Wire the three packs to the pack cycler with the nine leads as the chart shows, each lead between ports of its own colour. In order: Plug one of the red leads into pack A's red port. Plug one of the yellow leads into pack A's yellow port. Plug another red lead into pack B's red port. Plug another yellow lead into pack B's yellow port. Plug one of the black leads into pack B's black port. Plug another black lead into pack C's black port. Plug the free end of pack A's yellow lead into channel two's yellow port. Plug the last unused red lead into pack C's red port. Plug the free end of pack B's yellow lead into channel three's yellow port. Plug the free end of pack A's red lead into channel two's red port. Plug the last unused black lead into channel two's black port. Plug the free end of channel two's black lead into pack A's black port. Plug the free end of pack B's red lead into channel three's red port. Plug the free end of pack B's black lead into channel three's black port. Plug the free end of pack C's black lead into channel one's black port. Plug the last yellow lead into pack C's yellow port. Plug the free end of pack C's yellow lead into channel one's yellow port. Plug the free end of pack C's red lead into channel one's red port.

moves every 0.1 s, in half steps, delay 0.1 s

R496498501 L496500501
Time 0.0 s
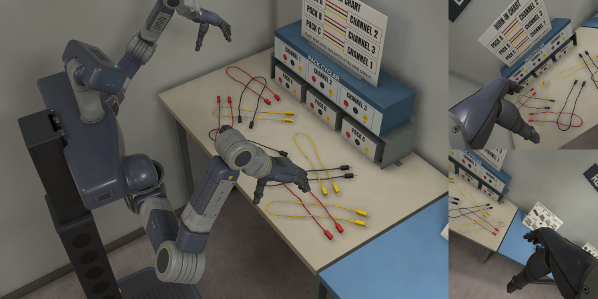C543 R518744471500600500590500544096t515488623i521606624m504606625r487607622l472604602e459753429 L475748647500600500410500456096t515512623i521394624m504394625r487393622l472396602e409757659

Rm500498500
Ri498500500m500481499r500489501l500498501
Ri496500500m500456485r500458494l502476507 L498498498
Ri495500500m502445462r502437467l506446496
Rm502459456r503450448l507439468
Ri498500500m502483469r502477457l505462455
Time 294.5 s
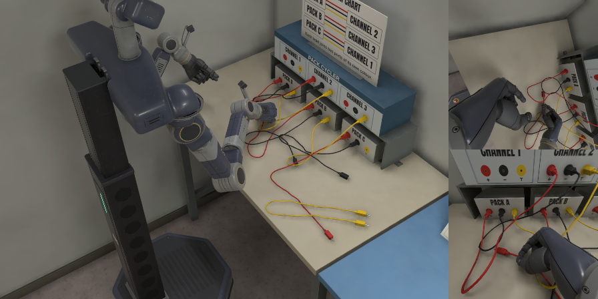C543 R518847667487581557598500522000t517539624i517553624m507545564r490543557l478542552e483819555 L472808682583543465516422440013t515473624i515433625m507456574r490460566l479461560e395824649

R499498488
R499498488
R499498486
R500500490
hold
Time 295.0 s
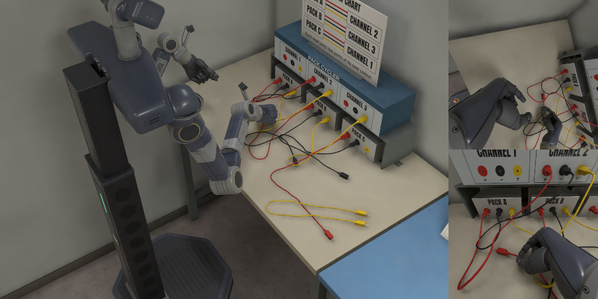C543 R518846664487581557598500522000t517539624i517553624m507545564r490543557l478542552e481820553 L472808682583543465516422440013t515473624i515433625m507456574r490460566l479461560e395824649

R500498498
hold
hold
R499504494
R500510490
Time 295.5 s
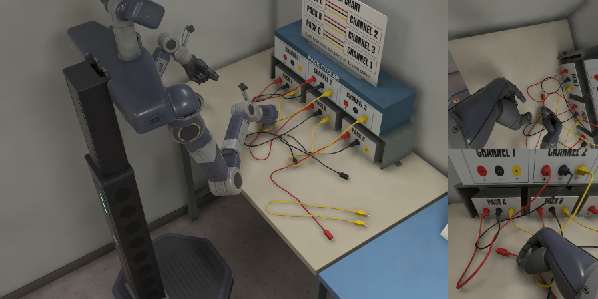C543 R518847663487581557598500522000t517539624i517553624m507545564r490543557l478542552e480820552 L472808682583543465516422440013t515473624i515433625m507456574r490460566l479461560e395824649

R499510488
R500510490
R499506494
hold
hold
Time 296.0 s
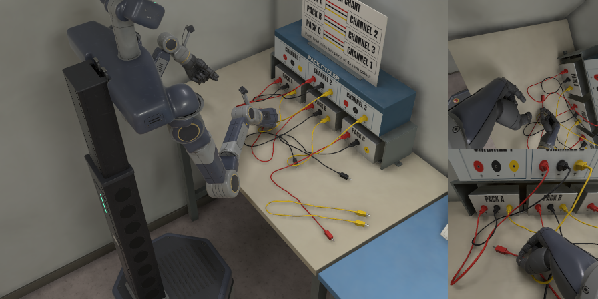C543 R518849662487581557598500522000t517539624i517553624m507545564r490543557l478542552e479821551 L472808682583543465516422440013t515473624i515433625m507456574r490460566l479461560e395824649

R500498498
Ri501495499
Rt499501500i500499500m500500502r500499502l501500501
Rt499493501i499507501m500497504r500499503l500499502
Rt498488501i498513501m499499505r500499505l500499505
Rt499488500i499513500m499500504r500499504l500499504
Rt499493500i499508500m500500503
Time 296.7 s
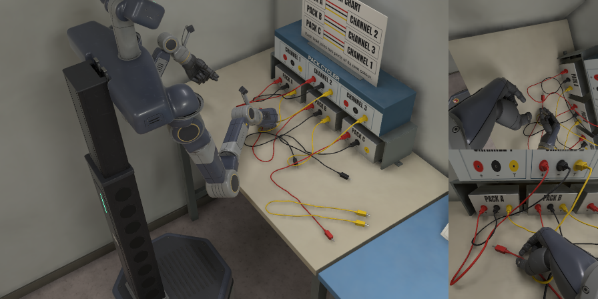C543 R518849662487581557598500522002t516534624i516559625m507543568r490542560l478541554e479821551 L472808682583543465516422440013t515473624i515433625m507456574r490460566l479461560e395824649

Rm500500502r500500502l500500502
Rm500500502r500500502
R500498498m500500502r500500502
R500490498m500500502r500500502l501500501
R498480498i500499500m500500502e513496501
